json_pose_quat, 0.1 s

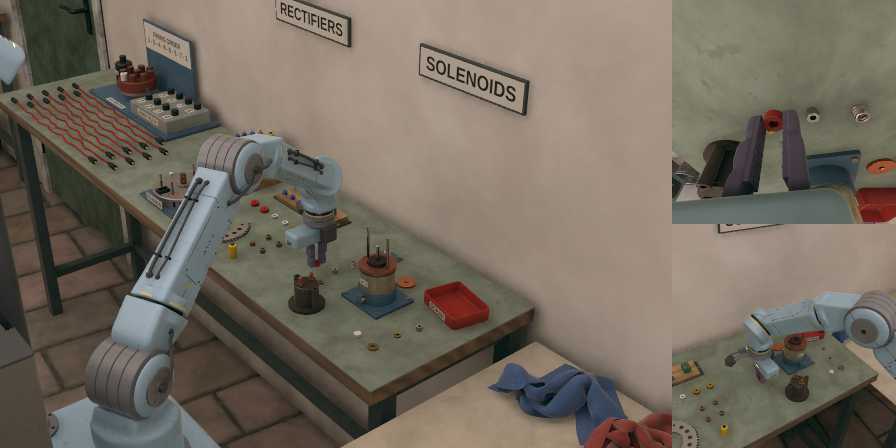R 625 247 39, -1 0 -100, 100 0 -1, 17. Camera -399 -1164 1080, 53 70 -48, 79 -61 -1
{"arm": {"position": [0.625, 0.247, 0.039], "rotation": [0.001, -0.707, -0.708, 0.003], "gripper": 0.017}}

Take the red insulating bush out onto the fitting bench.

{"arm": {"position": [0.623, 0.254, 0.020], "rotation": [0.002, -0.706, -0.708, 0.002], "gripper": 0.010}}
